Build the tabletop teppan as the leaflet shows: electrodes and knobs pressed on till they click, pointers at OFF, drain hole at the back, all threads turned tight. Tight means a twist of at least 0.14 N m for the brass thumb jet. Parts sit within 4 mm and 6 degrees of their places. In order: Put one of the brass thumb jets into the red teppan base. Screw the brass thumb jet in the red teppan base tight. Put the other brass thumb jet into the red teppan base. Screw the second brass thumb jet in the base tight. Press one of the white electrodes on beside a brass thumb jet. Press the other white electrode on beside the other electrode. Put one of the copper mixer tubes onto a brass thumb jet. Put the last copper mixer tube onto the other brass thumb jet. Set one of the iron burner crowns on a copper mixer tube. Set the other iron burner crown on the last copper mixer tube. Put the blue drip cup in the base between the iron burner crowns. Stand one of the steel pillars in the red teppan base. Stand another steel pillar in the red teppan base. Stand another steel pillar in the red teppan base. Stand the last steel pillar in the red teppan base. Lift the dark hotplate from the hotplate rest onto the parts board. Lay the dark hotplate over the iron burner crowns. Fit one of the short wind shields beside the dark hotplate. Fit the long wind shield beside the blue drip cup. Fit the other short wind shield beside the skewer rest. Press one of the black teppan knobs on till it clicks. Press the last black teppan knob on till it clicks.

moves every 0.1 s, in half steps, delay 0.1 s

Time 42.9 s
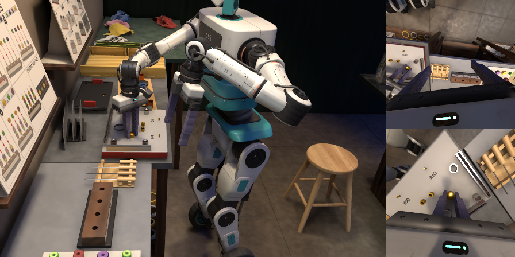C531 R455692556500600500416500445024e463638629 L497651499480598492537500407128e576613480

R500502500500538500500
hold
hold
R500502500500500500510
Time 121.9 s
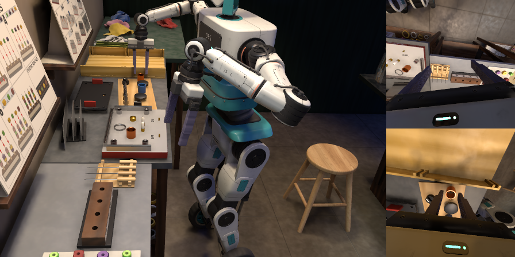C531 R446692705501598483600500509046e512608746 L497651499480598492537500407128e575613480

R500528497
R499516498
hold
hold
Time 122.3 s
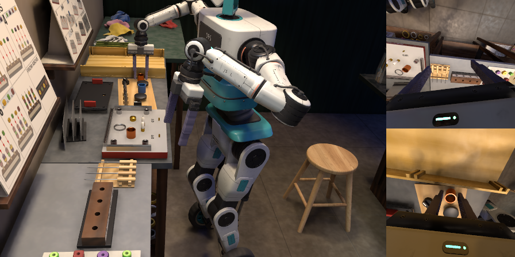C531 R446697705501598483600500509046e510608745 L497651499480598492537500407128e575613480

R500498500500500500460
R500498500500500500460
R500500500500500500460
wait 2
R500500500500500500466
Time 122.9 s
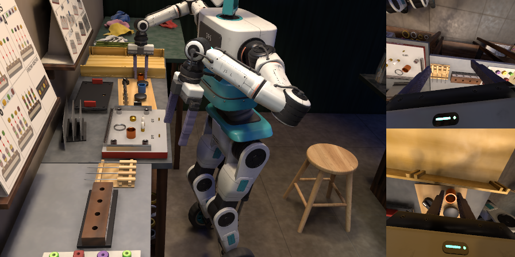C531 R446697705501598483600500508034e510608745 L497651499480598492537500407128e575613480

hold
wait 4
R500488500
R502472496
R502452478
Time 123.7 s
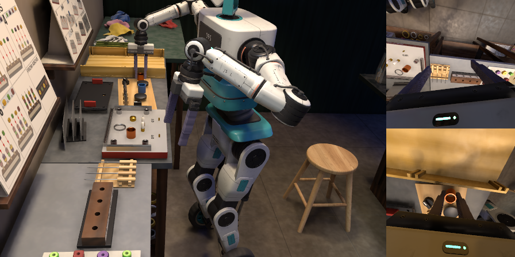C531 R446693704501598483600500508034e511607746 L497651499480598492537500407128e575613480

R501438453500496500500
R502446426500492500500
R505464404500492500500
R506476395499492498500
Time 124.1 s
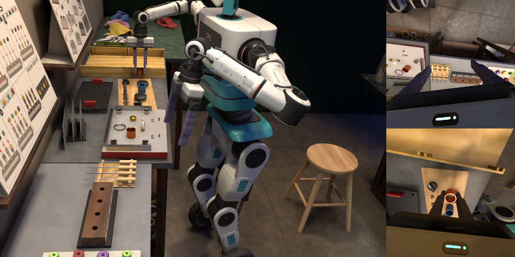C531 R447683689502599483599501513034e506608744 L497651499480598492537500407128e575613480

R506484393499490498500
R505488391499490498500
R505488391500492500500
R505488391498492501500
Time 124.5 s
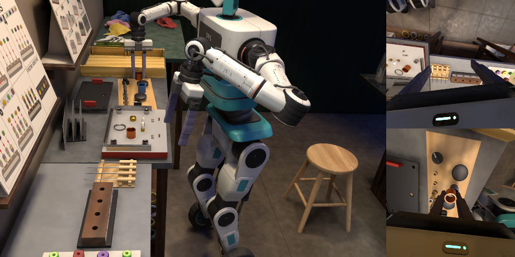C531 R448680665503599484598500520034e488610738 L497651499480598492537500407128e575613480

R506490393497490500500e413500446 Le502500499
R508490391499490498500e410494436
R505488391500490500500
R505488391498490501500
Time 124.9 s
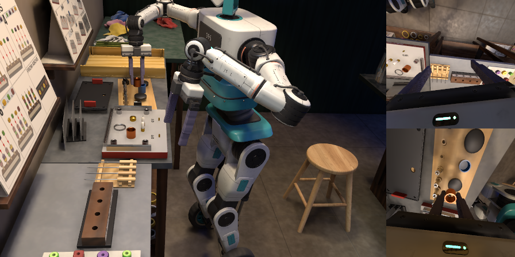C531 R449678641505599484596499527034e468610723 L497651499480598492537500407128e575613480

R505488391498492501500
R506490393497492500500
R505488391497490500500
R505490391498490501500e451494398
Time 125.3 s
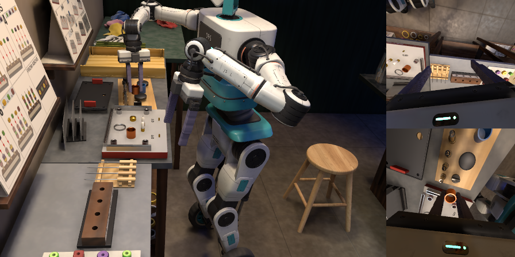C531 R450675616506599484594500534034e453610702 L497651499480598492537500407128e575613480

R506496393498490501500e463490394
R506506393498492501500
R505516398497492500500
R504532428497494500500
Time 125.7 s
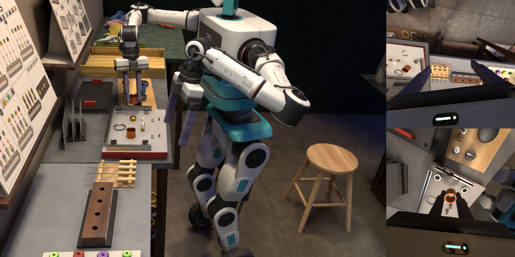C531 R452677593507599485592499540034e446610678 L497651499480598492537500407128e575613480

R501542460498496501500
R500528484
hold
R498500501
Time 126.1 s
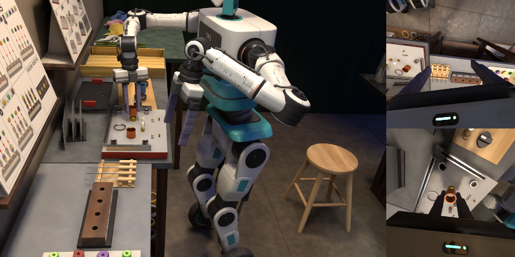C531 R452683587507598484591500542034e446613673 L497651499480598492537500407128e575613480

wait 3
R501498502
hold
R500500503
hold
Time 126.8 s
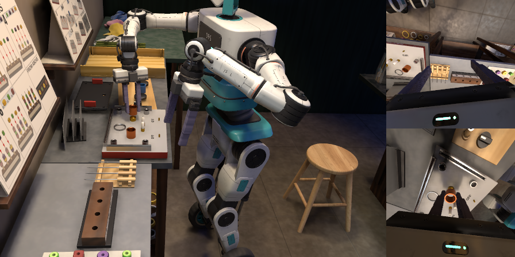C531 R452683588507598484591500542034e446613673 L497651499480598492537500407128e575613480

R500500500
hold
R502502499
R502508499
R502518499
R502524499
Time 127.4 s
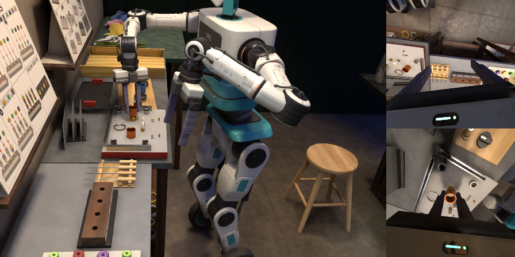C531 R452684588507598484591500542034e446614673 L497651499480598492537500407128e575613480

R500526500
R500526500
R500520500
hold
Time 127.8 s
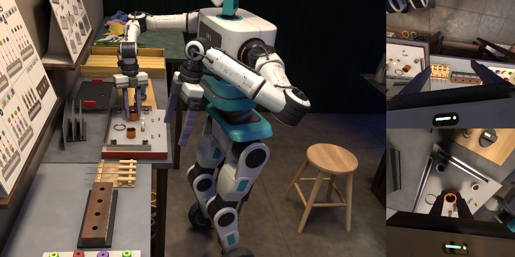C531 R452690587507599484591500542034e446617673 L497651499480598492537500407128e575613480

hold
R500500500
hold
R500500500502500499512
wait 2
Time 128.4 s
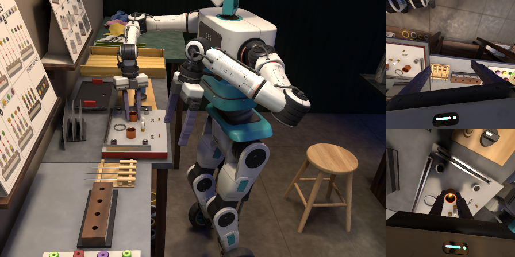C531 R452690587508599485591499542034e446617672 L497651499480598492537500407128e575613480

hold
hold
hold
R500492500
R500476500e498482501
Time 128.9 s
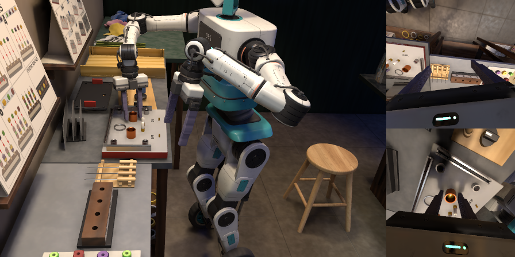C531 R452690587508599485591499542046e446617672 L497651499480598492537500407128e575613480

R500462500e498474504
R500460500
R501462517497500500500
R503464549496500498500
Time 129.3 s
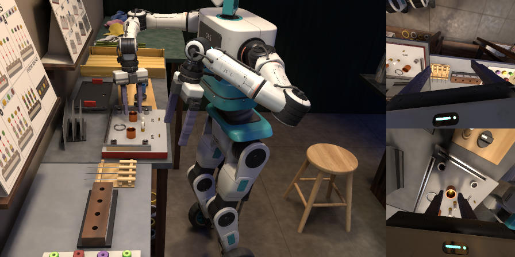C531 R452682588507598484591500542046e446612675 L497651499480598492537500407128e575613480

R505468576496500498522
R505480593495500497500
R508490599493500495500
R507496602493500495500e545496610
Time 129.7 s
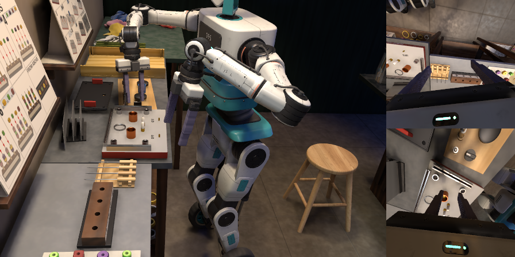C531 R453676605509598480591500541052e451611697 L497651499480598492537500407128e575613480

R507498602495498497500
R506498600495498497500
R507500602495500497500
R505500602495500497500
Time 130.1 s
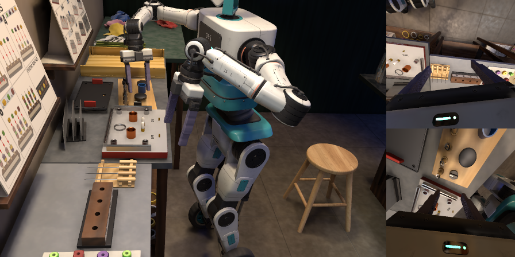C531 R455676628511596475591500542068e466611721 L497651499480598492537500407128e575613480

R499504601495500497500
R493508600496500495500
R484514582496500495500
R472520548
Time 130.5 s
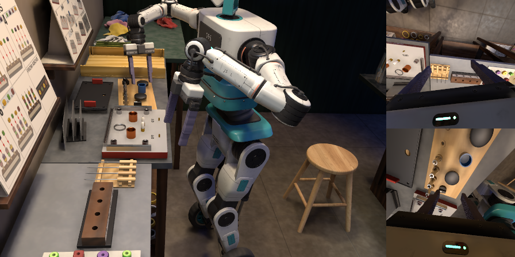C531 R454677650514594470591500542068e484610736 L497651499480598492537500407128e575613480

R473520521500500500500
R487510506500500500500
R497502503
hold
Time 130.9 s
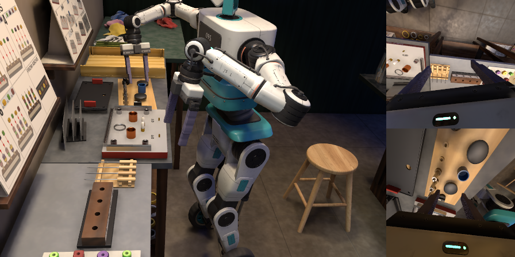C531 R450680655515594469591500542068e484610736 L497651499480598492537500407128e575613480

hold
R502518493
R506536488
R507544484
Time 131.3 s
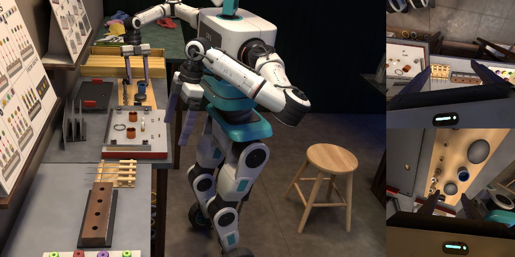C531 R451684653515594469591500542068e483611735 L497651499480598492537500407128e575613480

R506544485
R507542487
R506540488
R506536488
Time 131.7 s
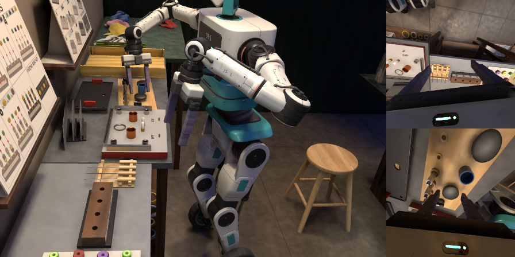C531 R452693650515594469591499542068e480613733 L497651499480598492537500407128e575613480

R504532489
R502518493
hold
R500500500
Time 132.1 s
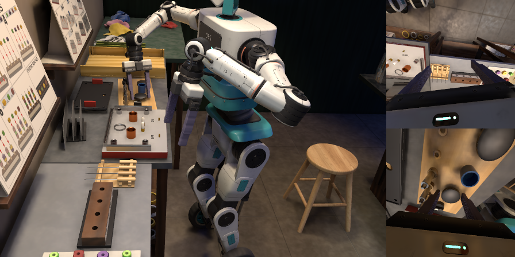C531 R453698649515594469591500542068e479615732 L497651499480598492537500407128e575613480

R500500500501500502460
R500500500500500500460
R500500500500500500460
hold
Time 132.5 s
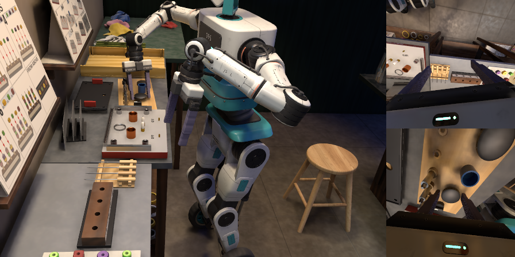C531 R453698649514594469591500542065e479615732 L497651499480598492537500407128e575613480

R500500500500500500460
R500500500500500500490
R500500500500500500490
R500500500500500500490
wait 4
R500488500
R503472497
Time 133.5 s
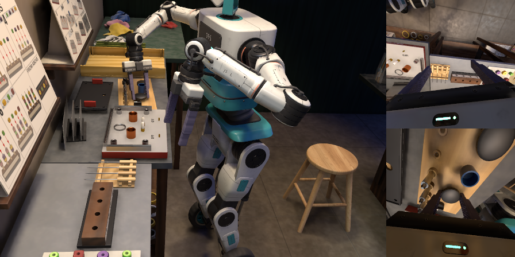C531 R453698649515594470591500542057e479615732 L497651499480598492537500407128e575613480

R517454486
R531442472500498500500
R530446445500496500500e468488479
R519456418500496500500e441494455
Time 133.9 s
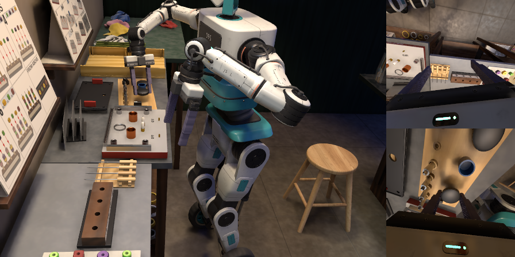C531 R457687644514594470590500543057e477613731 L497651499480598492537500407128e575613480

R506466405500494500500e427502438
R504476402499494498500e426504424
R498480402499496498500e431504417
R495482401497496500500e440500415
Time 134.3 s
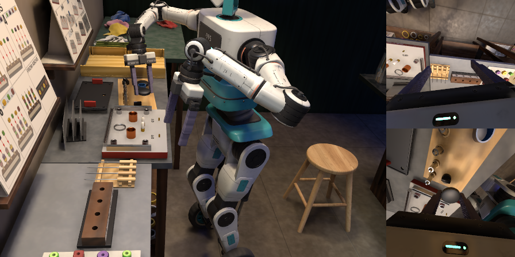C531 R459680623516594471589499546057e460613714 L497651499480598492537500407128e575613480

R494482400498494501500
R494482400498494501500
R494482400498496501500
R495482401498496501500
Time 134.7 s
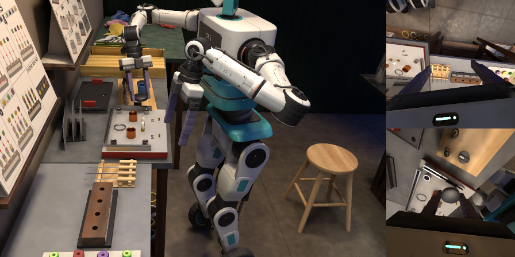C531 R458677601517594471587500550057e449613692 L497651499480598492537500407128e575613480

R495482401498494501500e477490401
R495484401497494500500e485492404
R495486401497496500500e492494404
R495492401498496501500e499496403
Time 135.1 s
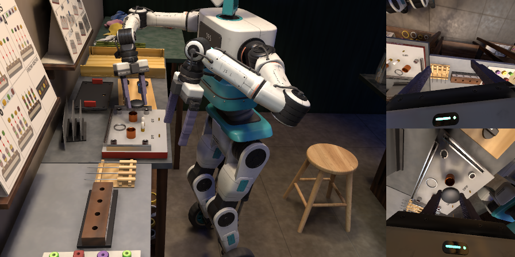C531 R457673578519594472584499554057e446611670 L497651499480598492537500407128e575613480

R494502403498496501500e506500403
R493514408498496501500
R494530435498496501500
R497538467
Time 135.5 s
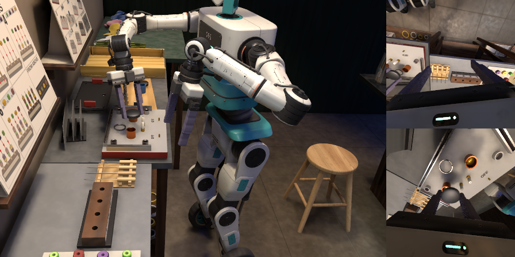C531 R456675558520594473582499557057e448613650 L497651499480598492537500407128e575612480

R496524488
R499506498
hold
hold
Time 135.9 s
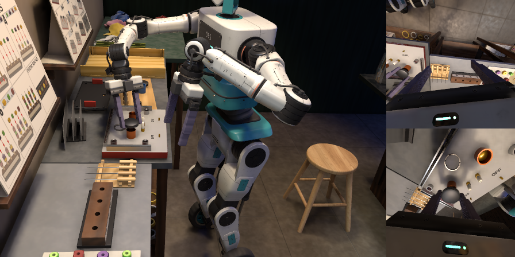C531 R455679555519594472582500557057e449615649 L497651499480598492537500407128e576612480

R498508501
R500514503
R500518503
R498518501
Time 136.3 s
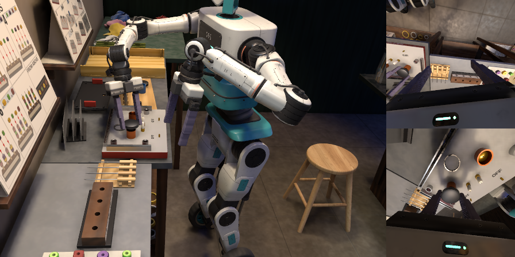C531 R455682555519594472582500557057e449616649 L497651499480598492537500407128e576612480

R499516498
R500514500
R500508500
hold
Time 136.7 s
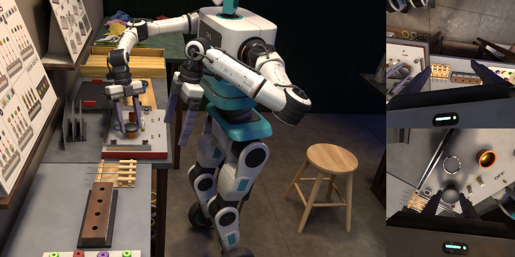C531 R455685555519594472582500557057e449618649 L497651499480598492537500407128e576612480

hold
R500502500500500500511
hold
hold
hold
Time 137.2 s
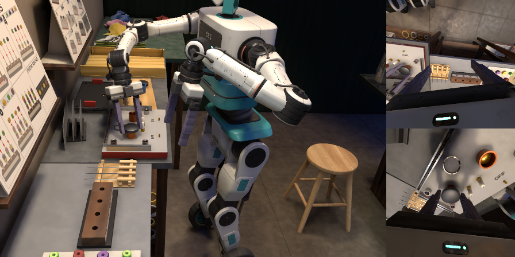C531 R455686555519594472582500557068e449618649 L497651499480598492537500407128e576612480

R500492500
R500476500
R500466500
R500464500
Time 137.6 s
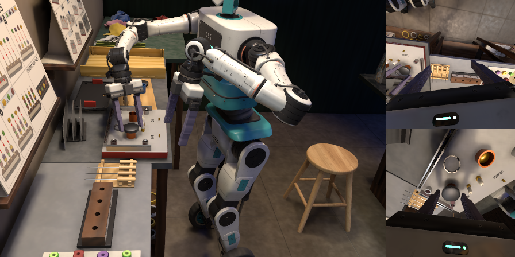C531 R455680555519594472582500557068e449616649 L497651499480598492537500407128e576612480

R500458516e493470513
R499448540502504499500 Le497506500
R498452568503508500500
R497472592503510500500
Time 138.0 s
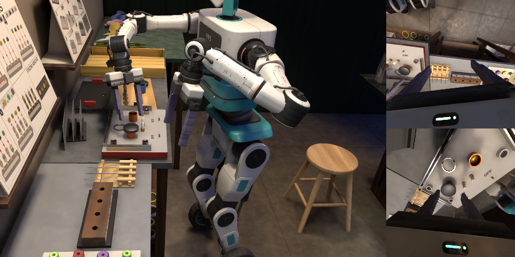C531 R455671564518594472584500554068e447609657 L497651499480598492537500407128e575613480

R496494606506512501500
R495504609506512501500
R496510611506512501500
R496514611504512499500
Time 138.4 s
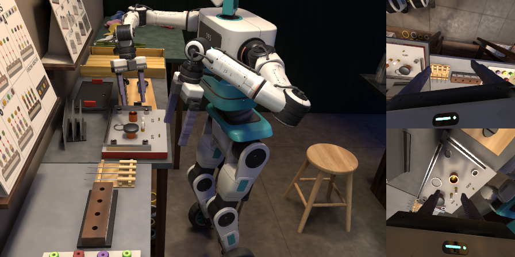C531 R454671591514595474589499545068e447609680 L497651499480598492537500407128e575613480

R495514609504512499500e523500602
R495514609506512501500e532496600
R498512609506510501500
R498512609506510501500
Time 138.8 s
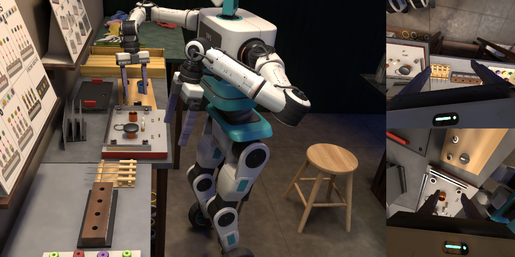C531 R453674612511596475593499538068e454609704 L497651499480598492537500407128e575613480

R495512609506512501500
R495512609506512501500
R496514611506512501500
R496514611506512501500
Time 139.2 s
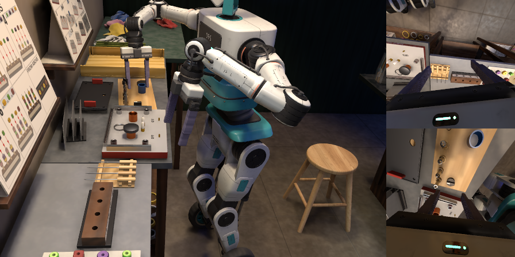C531 R452676636508597477596499529068e469610724 L497651499480598492537500407128e575613480

R495512609506512501500
R497510608506512501500
R497512608506512501500
R495512609504512502500
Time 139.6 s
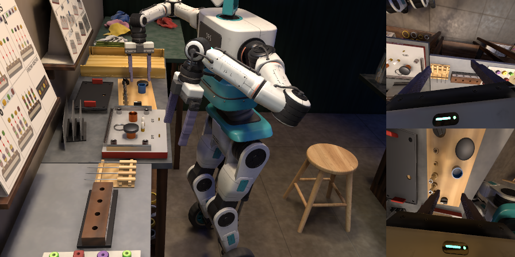C531 R451679661505598479598499519068e488610738 L497651499480598492537500407128e575613480

R495516609504512502500
R497520608507512502500e578496527
R497526592506510501500e561500518
R497530567503508500500e536500510
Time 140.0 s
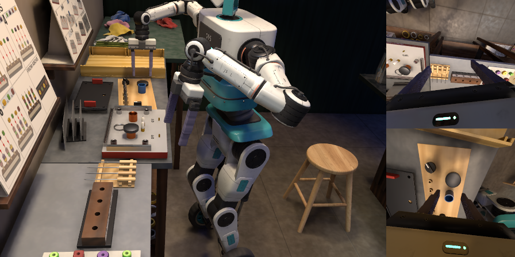C531 R451683684502598481599500511068e506608744 L497651499480598492537500407128e575614480

R497526538503506500500
R498514514
R500504503
hold
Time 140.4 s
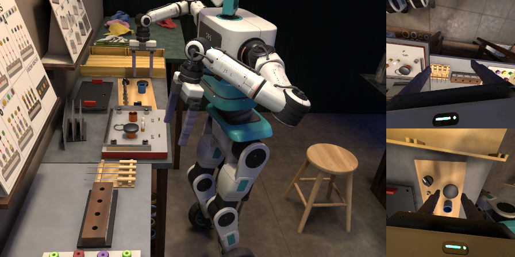C531 R450687689502598482600500508068e508608745 L497651499480598492537500407128e575613480

hold
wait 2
R500500497
hold
hold
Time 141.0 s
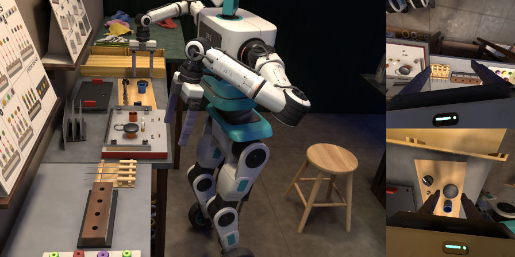C531 R450687688502598483600500508068e508608745 L497651499480598492537500407128e575613480

hold
R500516497
R501530494
R501536494501500502500
R501536494
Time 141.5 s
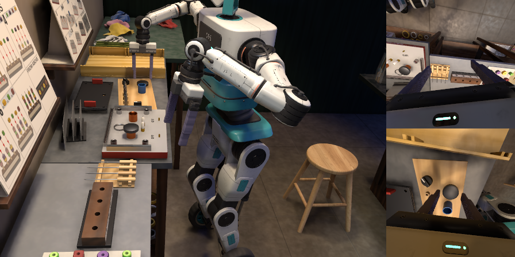C531 R451691688502598483600500508068e506608745 L497651499480598492537500407128e575613480

R502532493
R501526494
R500514497
R500504500
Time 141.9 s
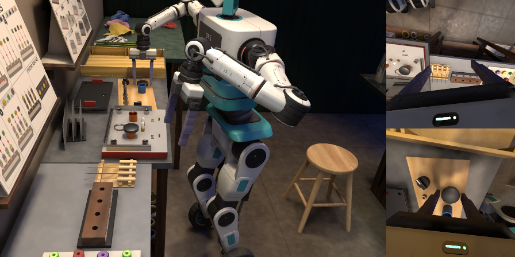C531 R451698686501599483600500508068e504608744 L497651499480598492537500407128e575613480

hold
R500500500500500500460
R500500500500500500460
R500500500500500500460
hold
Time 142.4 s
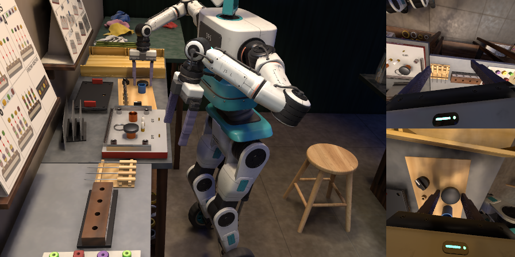C531 R451698686501599483600500508057e504608744 L497651499480598492537500407128e575613480

R500500500500500500460
R500500500500500500490
R500500500500500500490
R500500500500500500490
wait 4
R500488500
R500470500
